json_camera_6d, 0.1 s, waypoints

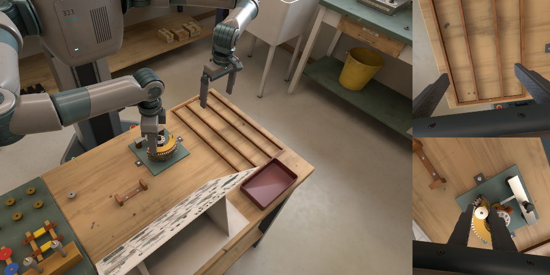R -178 28 927, -9 65 76, -7 -76 64, 30. L 40 -157 1077, -8 65 76, -74 46 -48, 128. Base. Camera 821, 9 -65 -76
{"right": {"position": [-0.178, 0.028, 0.927], "rotation": [-0.994, -0.003, -0.110, -0.069, -0.762, 0.644], "gripper": 0.030}, "left": {"position": [0.040, -0.157, 1.077], "rotation": [0.663, 0.603, -0.445, -0.744, 0.463, -0.482], "gripper": 0.128}, "base": [0.000, 0.000, 0.000]}

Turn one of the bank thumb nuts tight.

{"right": {"position": [-0.178, 0.028, 0.927], "rotation": [-0.918, 0.241, -0.314, -0.386, -0.723, 0.574], "gripper": 0.018}, "left": {"position": [0.040, -0.157, 1.077], "rotation": [0.663, 0.602, -0.445, -0.744, 0.463, -0.482], "gripper": 0.128}, "base": [0.000, 0.000, 0.000]}
